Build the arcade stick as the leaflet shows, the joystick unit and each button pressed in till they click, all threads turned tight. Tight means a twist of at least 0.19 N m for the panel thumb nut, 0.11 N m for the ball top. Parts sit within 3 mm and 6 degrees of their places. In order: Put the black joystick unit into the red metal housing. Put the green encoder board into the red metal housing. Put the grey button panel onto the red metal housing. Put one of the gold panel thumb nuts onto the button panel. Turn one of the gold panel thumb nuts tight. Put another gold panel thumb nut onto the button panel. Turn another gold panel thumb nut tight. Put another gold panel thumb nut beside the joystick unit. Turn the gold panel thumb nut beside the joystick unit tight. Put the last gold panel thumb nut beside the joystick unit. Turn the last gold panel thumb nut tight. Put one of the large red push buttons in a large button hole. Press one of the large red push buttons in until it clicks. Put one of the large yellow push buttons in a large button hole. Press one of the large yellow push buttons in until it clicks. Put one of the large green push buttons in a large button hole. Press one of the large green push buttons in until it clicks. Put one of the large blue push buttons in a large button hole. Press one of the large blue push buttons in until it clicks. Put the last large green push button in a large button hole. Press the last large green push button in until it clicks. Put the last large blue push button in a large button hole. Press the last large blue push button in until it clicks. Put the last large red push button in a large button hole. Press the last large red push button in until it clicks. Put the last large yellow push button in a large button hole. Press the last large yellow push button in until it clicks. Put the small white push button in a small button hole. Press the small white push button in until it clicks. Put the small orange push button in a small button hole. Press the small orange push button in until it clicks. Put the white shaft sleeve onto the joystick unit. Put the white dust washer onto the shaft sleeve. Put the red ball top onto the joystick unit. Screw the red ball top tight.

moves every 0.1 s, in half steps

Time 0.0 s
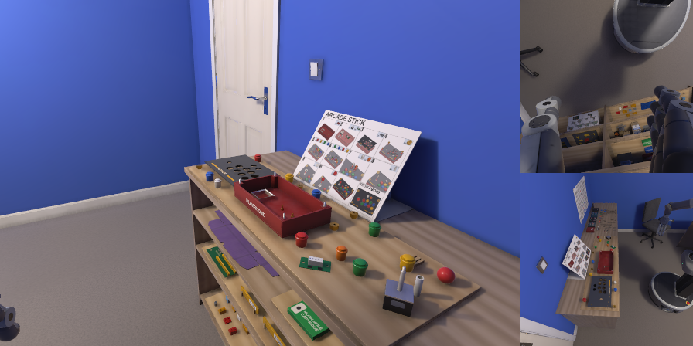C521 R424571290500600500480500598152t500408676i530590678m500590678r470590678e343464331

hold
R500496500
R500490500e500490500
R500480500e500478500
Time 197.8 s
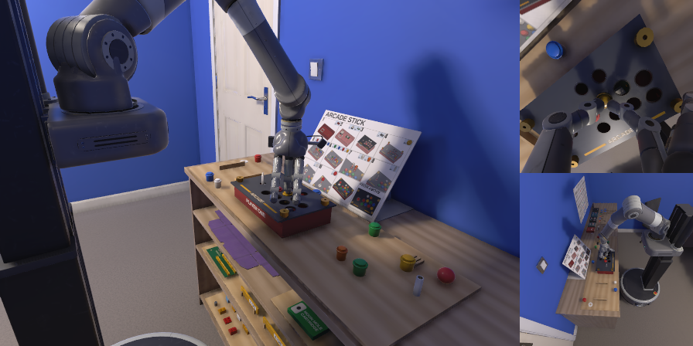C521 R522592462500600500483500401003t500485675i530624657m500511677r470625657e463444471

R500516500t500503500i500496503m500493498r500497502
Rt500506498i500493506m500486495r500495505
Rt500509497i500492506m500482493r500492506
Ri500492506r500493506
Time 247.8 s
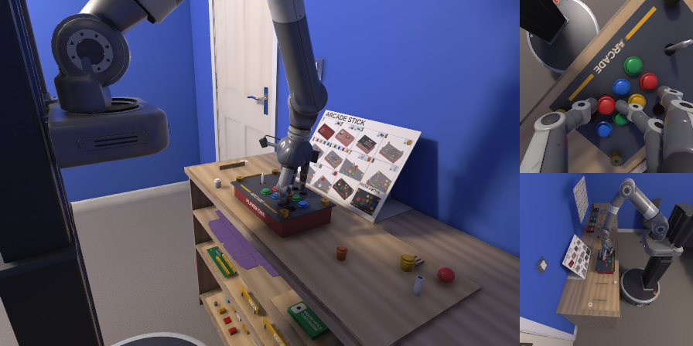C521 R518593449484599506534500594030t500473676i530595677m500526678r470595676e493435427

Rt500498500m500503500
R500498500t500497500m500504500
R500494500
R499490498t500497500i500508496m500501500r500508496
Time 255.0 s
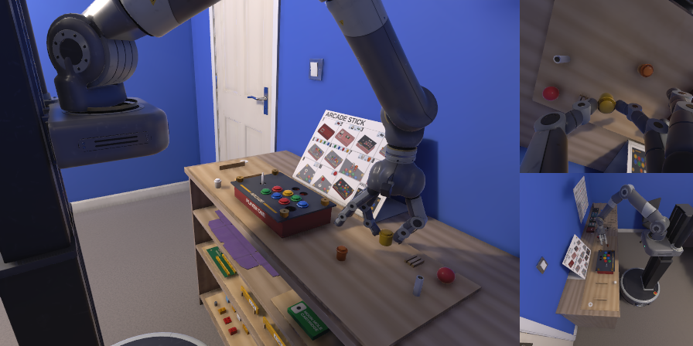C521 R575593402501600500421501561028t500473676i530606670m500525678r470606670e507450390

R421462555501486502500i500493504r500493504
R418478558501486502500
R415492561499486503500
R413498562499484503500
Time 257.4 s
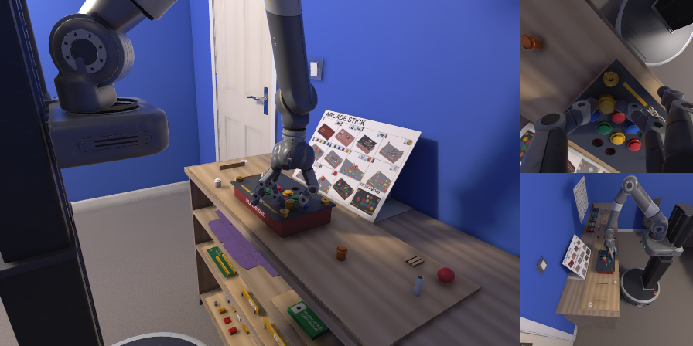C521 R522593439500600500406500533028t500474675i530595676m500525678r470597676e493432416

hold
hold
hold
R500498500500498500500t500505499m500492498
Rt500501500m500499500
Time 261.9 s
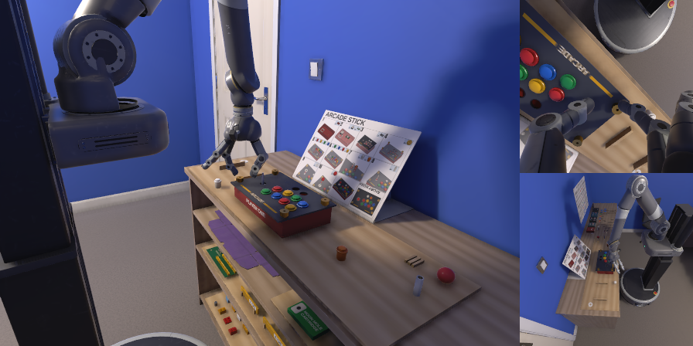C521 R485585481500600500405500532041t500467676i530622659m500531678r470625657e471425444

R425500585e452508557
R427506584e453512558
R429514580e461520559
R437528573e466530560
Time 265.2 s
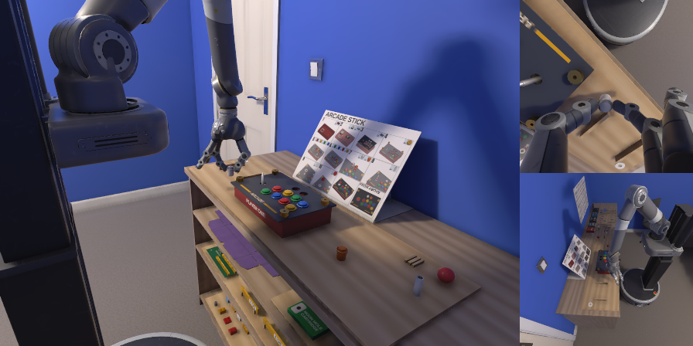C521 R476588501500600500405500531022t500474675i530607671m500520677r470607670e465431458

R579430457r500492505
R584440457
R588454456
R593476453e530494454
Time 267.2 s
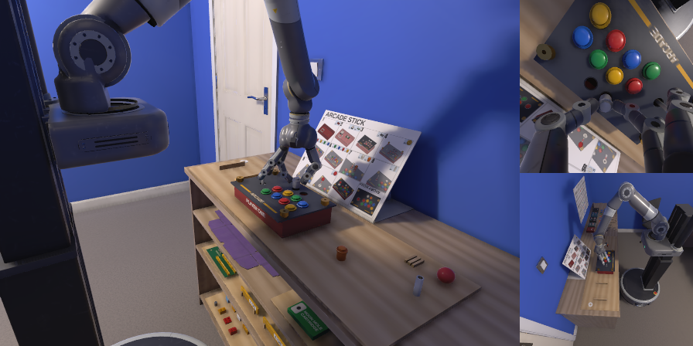C521 R529590473500600500405500532022t500474675i530608670m500520677r470599675e492438433

R500518500
R500512500
R500508500
R500504500
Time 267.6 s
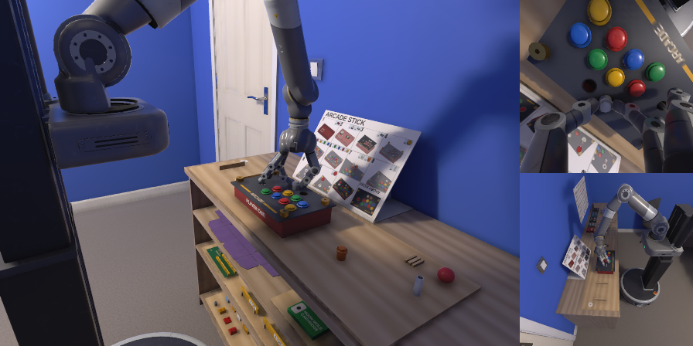C521 R529593473500600500405500532022t500474675i530608670m500520677r470599675e493440435

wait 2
Rt500505499m500494498
Rt500499500m500499500
R500500500500498500500t500498500m500501500
Rt500497500m500502500
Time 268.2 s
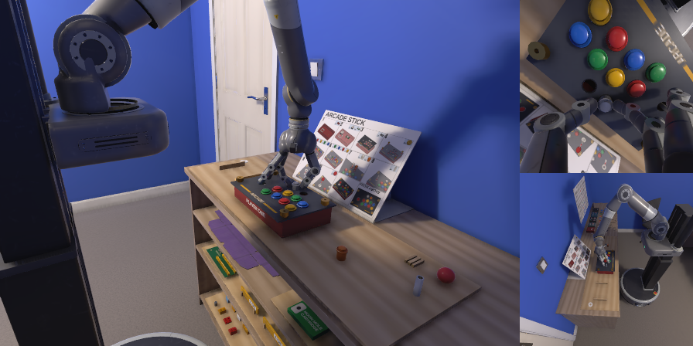C521 R529593473500600500405500531026t500472676i530608670m500522678r470599675e494440435

R500496500t500497500m500503500
R500494500
R500490500t500499500i500505496m500504500r500508495
R500488500t500504500i500516487m500496500r500525482
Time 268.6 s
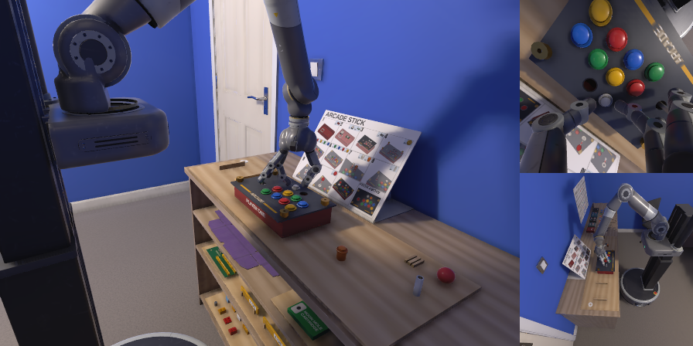C521 R529591474500600500405500531031t500470676i530610668m500525678r470604672e493439434

R500490500i500516487
R497492499t500504500
Rt500504500m500495500r500506495
Rt500504500m500495500
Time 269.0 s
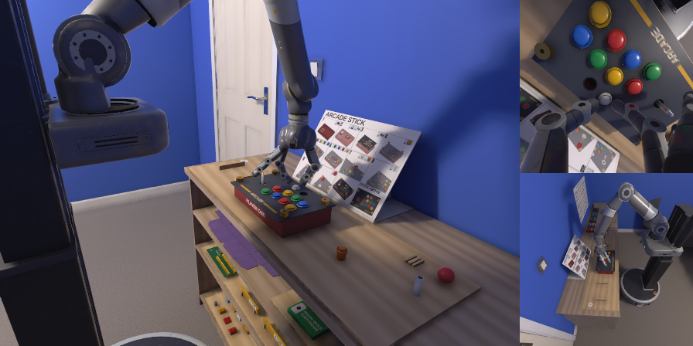C521 R529590473500600500405500531020t500475675i530624657m500519678r470624657e492438433

Rt500504500m500495500
Rt500504500m500495500
R497498499t500504500
Rt500504500
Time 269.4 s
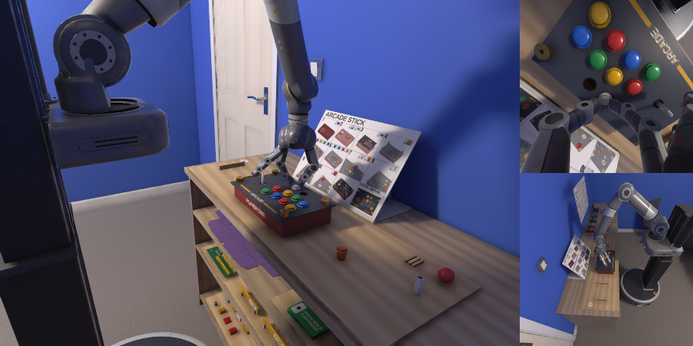C521 R528590473500600500405500531010t500480675i530625657m500513678r470625657e492438433

R498502501t500504500
R500504500t500504500
R500506500t500499500m500499500
R500510500t500502499i500498502m500494498r500498502
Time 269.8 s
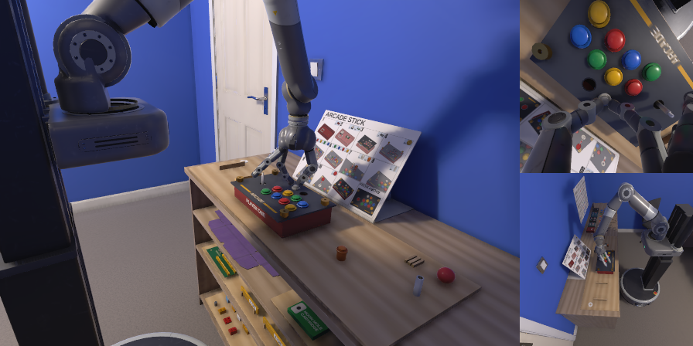C521 R528591474500600500405500531007t500482675i530625657m500512678r470625657e492438434

R500512500t500502500i500501500m500499500r500499500
R500512500t500503499i500499501m500496498r500499501
R500512500t500506498i500496504m500492496r500495504
R500514500t500508497i500491507m500488495r500492506
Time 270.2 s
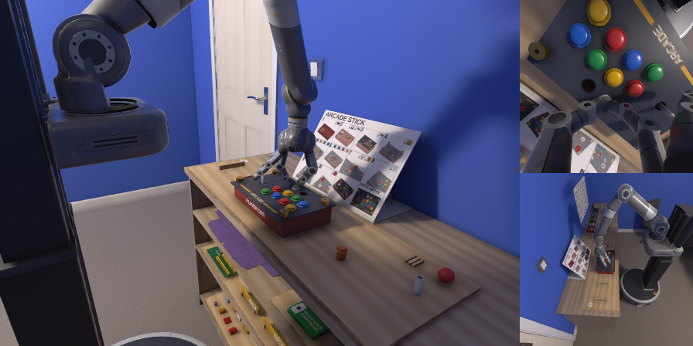C521 R528592473500600500405500531003t500484675i530621660m500510676r470621660e493440434

Rt500509497i500490508m500487495r500492506
Rt500510496i500492506m500484493r500492506
Rt500510496i500492506m500483493r500492505
Rt500507498i500492505m500486494r500492505
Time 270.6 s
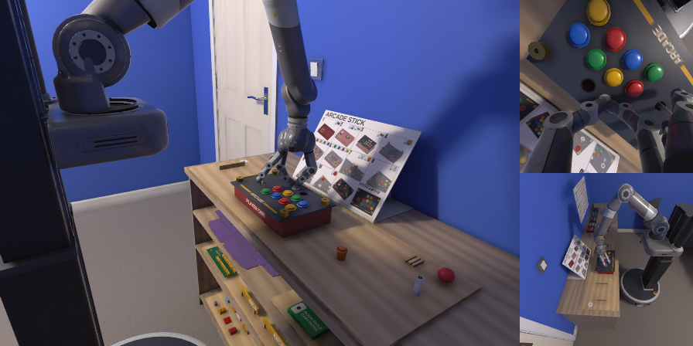C521 R528592474500600500405500531000t500487673i530611668m500508676r470610667e493440435

Rt500506498i500493504m500487495r500492505
R501502497t500505498i500495503m500488495r500492505
R501492497i500494503m500489495r500492504
R504474491500504500500t500504499i500494503m500490496r500492504
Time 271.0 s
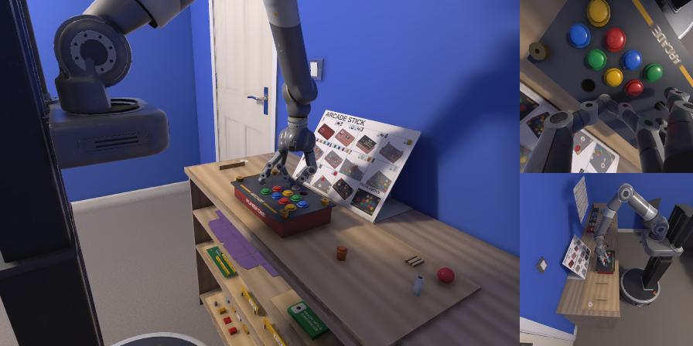C521 R528591473500600500405500531000t500488674i530602673m500507676r470601673e493439434

R506458480500512500500t500503499i500496502m500491496r500494503
R513464452500528500500t500498500i500505497m500500499r500503499
R522482428500542500500t500488502i500516490m500514502r500515492
R529494408501554502500t500481502i500516490m500523503r500522487
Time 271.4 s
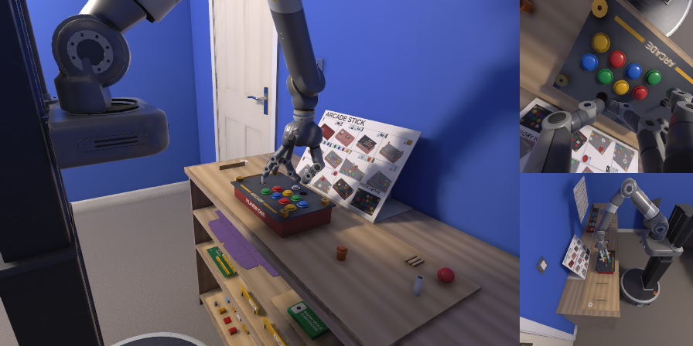C521 R532585461500600500415500553008t500482675i530610668m500513676r470608670e490433428

R532498399501560502500i500516489m500521502r500519487
R532500394500562500500i500511491r500513490e506492464
R534500393500562500500t500495500m500505500e505494466
R532500394498562501500e508498463
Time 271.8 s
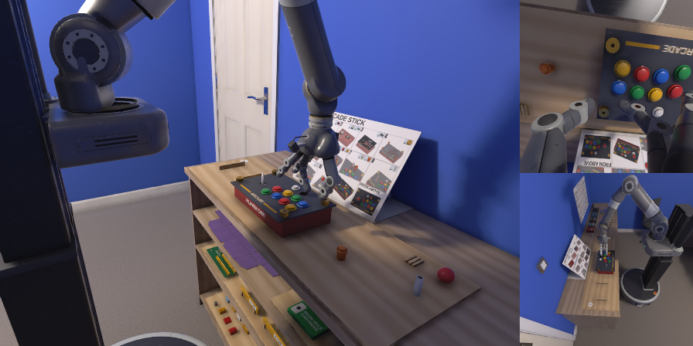C521 R539585438500600500450500587038t500468676i530623658m500530678r470624658e492431419

R533502392498562501500i500502498e508502460
R532506394500560500500
R531516400500558500500
R530530407499554498500
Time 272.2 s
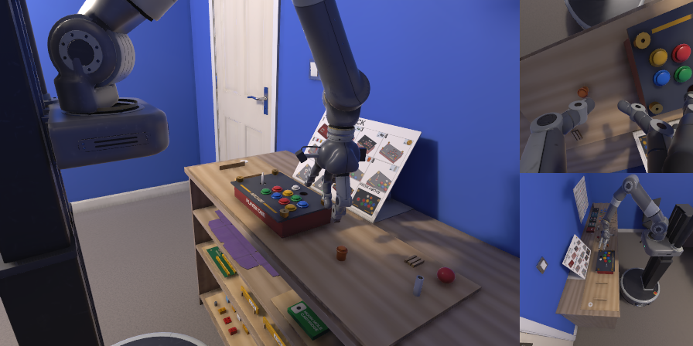C521 R547587415500600501494499600039t500468676i530625657m500530678r470624658e495433409

R525542417497548499500
R518536440500534500500
R511524463500522500500
R506512482
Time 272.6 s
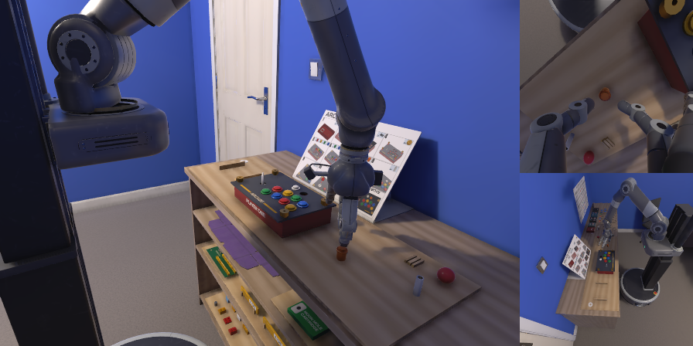C521 R550594403499600500518500598039t500468676i530625657m500530678r470624658e501439404

R502504496499502498500
hold
hold
R498506501
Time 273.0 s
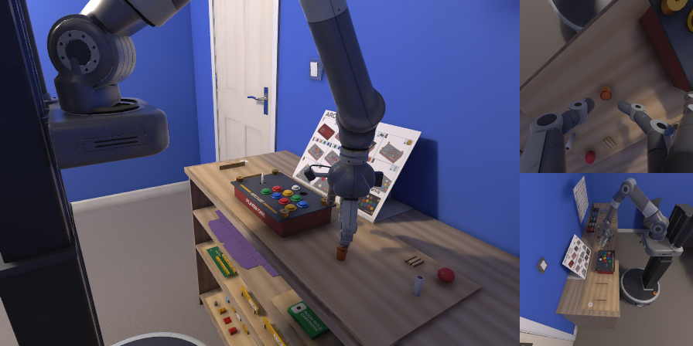C521 R550594403500600500518500598039t500468676i530625657m500530678r470624658e501440404

R498514501
R500528500
R502538499
R500538500
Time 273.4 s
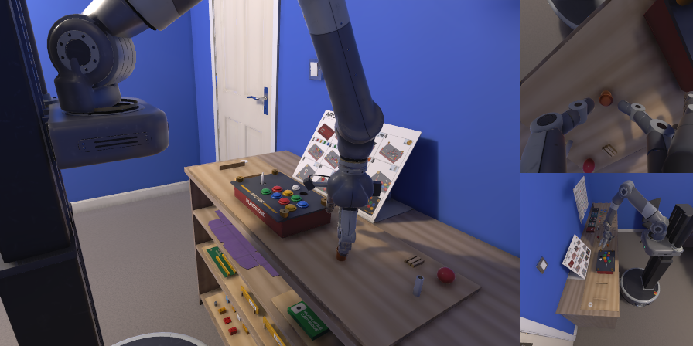C521 R550601403500600500518500598039t500468676i530625657m500530678r470624658e504444404

R500530500t500504500m500496500
R499520498t500505500m500495500
R500510500500498500500t500505500
R500504500t500505500m500495500
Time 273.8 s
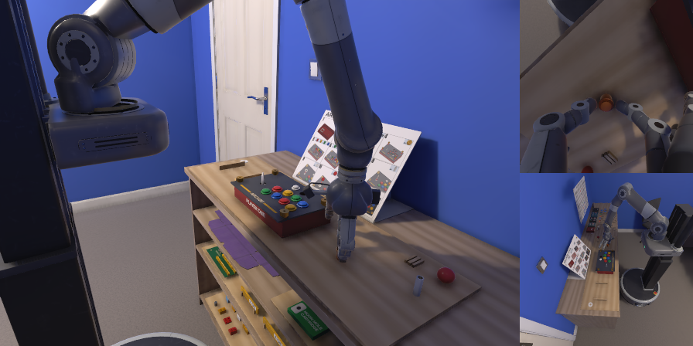C521 R550605403500600500517500599030t500472676i530625657m500525678r470624658e506447404

R498502501500502500500t500505500m500495500
Rt500505500m500495500
Rt500501500m500499500
Rt500503499i500498502m500495498
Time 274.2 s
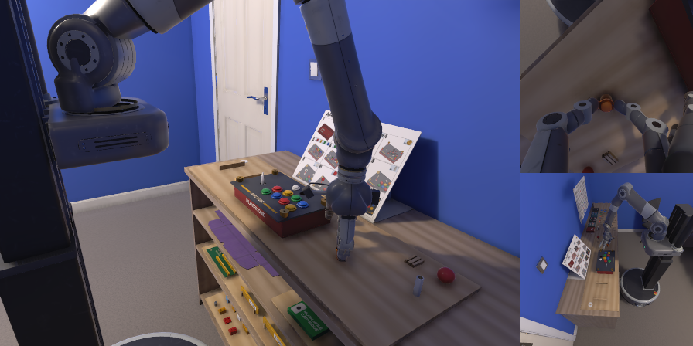C521 R550605403500600500518500598025t500475676i530625657m500523678r470624658e506447404

Rt500506498i500494505m500489496r500496503
Rt500509497i500493506m500485495r500492507
R500492500i500492506r500490508
R499478503t500510496i500492506r500493505
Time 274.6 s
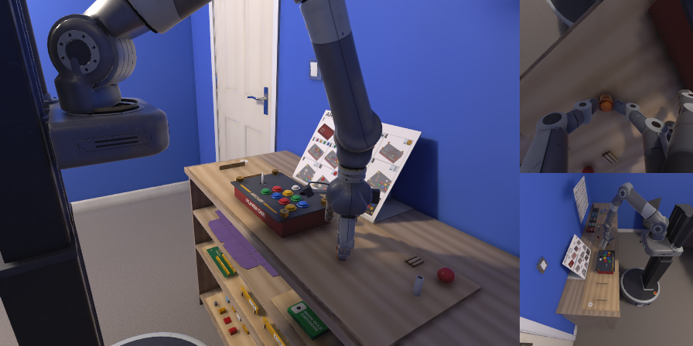C521 R550604403500600500518500598022t500476676i530617663m500521677r470614666e506447404

R497458511500498500500i500492506r500494504
R495440522t500510497i500492505r500494504
R491426536500498500500i500492505m500486495r500493504
R487422548i500492505r500493504
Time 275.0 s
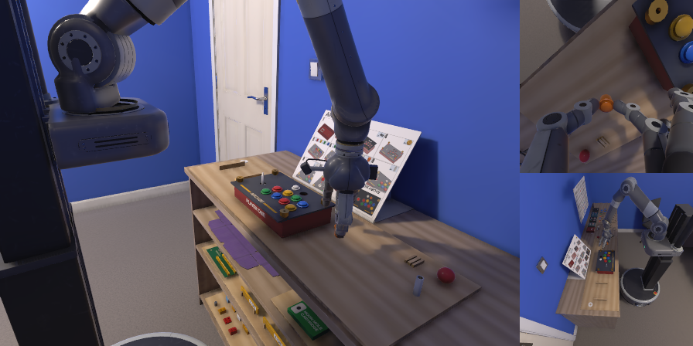C521 R549590409501600500517500599022t500476675i530607670m500521678r470606671e499438406

R483434561500496500500i500492505r500495503
R482454574498494501500i500492504r500495503
R478476588499494503500i500493503r500495502
R476492596501494502500e483494557
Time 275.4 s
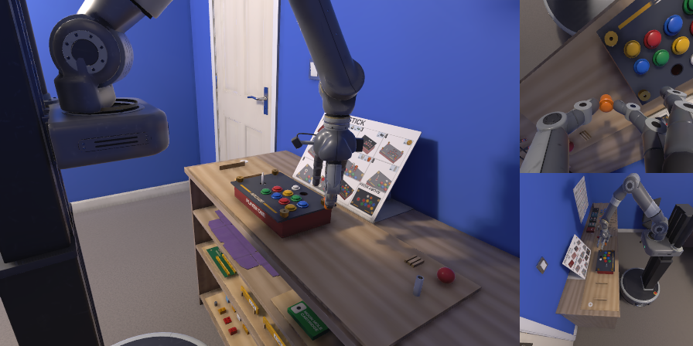C521 R544581427500600500513500599022t500476676i530597675m500521678r470599675e491430415

R474500597500494500500i500497502r500498501
R474500600500494500500i500498501r500496502
R474500600501494502500
R474502597500494500500
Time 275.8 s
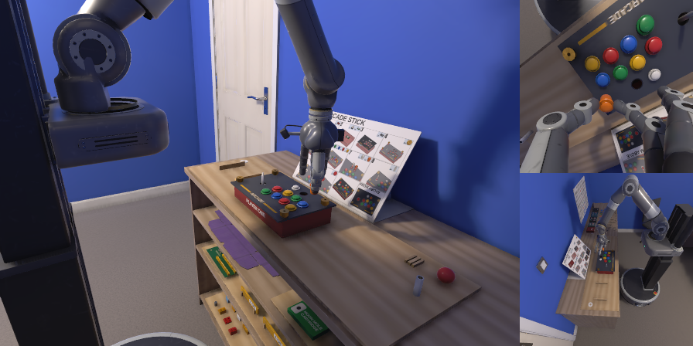C521 R538581448500600500508500600022t500476676i530595676m500521678r470595676e487430428

R477510589500494500500
R479518578500494500500
R486522555
R493520530
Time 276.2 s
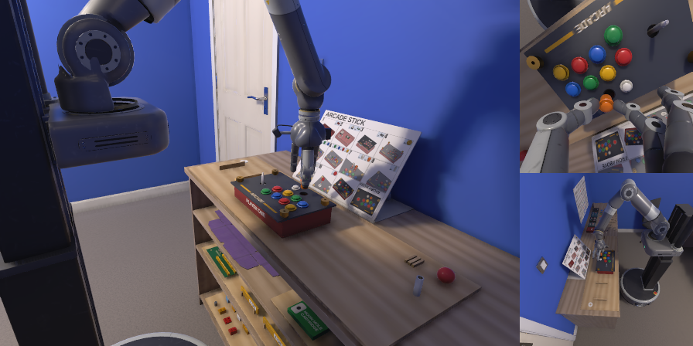C521 R534585463500600499505501600022t500476676i530595676m500521678r470595677e486433438

R497512511
hold
hold
hold
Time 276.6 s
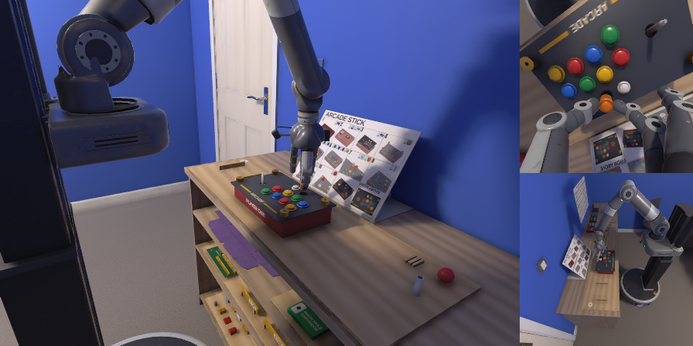C521 R534586464500600500505500600022t500476676i530595676m500521678r470595677e486435439

R500504500
R501508502
R501516502
R500520500
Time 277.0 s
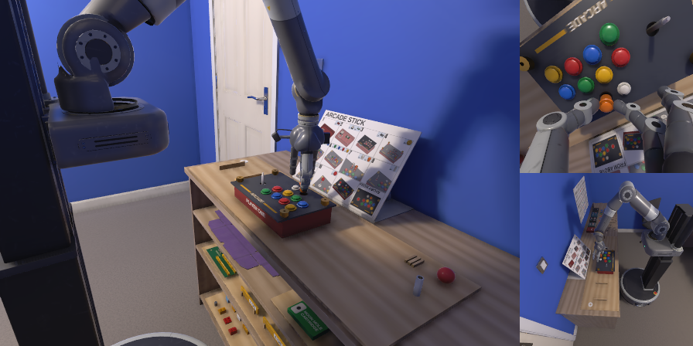C521 R534589464500600500505500600022t500476676i530595676m500521678r470595677e487436440

R500520500
R500518500
R500514500
R500510500
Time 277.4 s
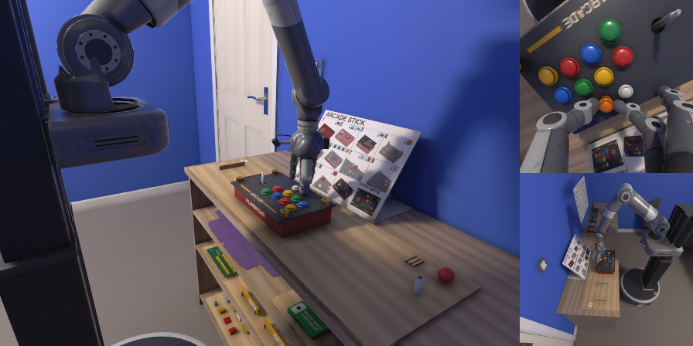C521 R534593464500600500505500600022t500476676i530595676m500521678r470595677e489439441

hold
hold
hold
Rt500505499m500493498
R500498500500498500500t500501500m500499500
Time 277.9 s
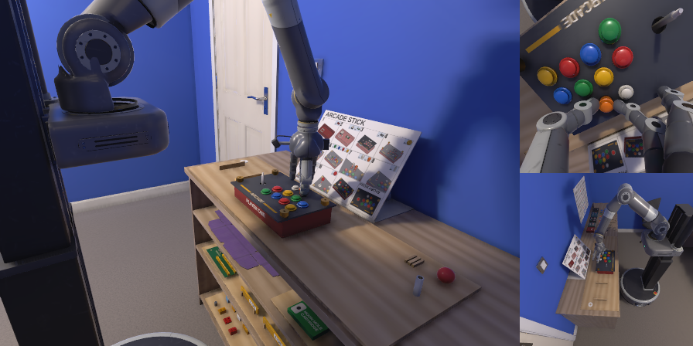C521 R534593464500600500505500600022t500476676i530595676m500521678r470595677e489439441

Rt500499500m500501500
Rt500497500m500502500
R500498500t500496500m500503500
R502494499m500503500
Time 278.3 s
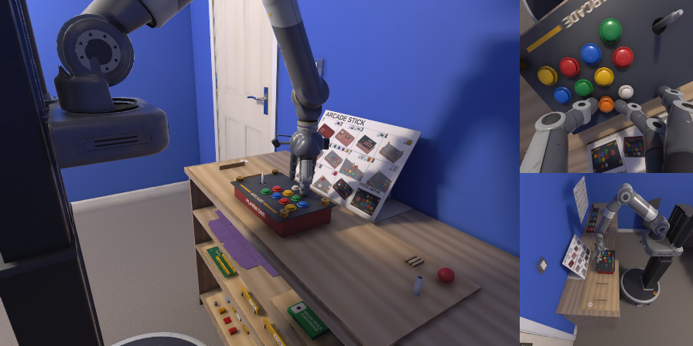C521 R534593464500600500504500600028t500473676i530595676m500524678r470595677e489439441

R502490499i500509496r500508496
R500488500t500505500i500530481m500495500r500530480
R498490501
R498492501t500505500m500494500
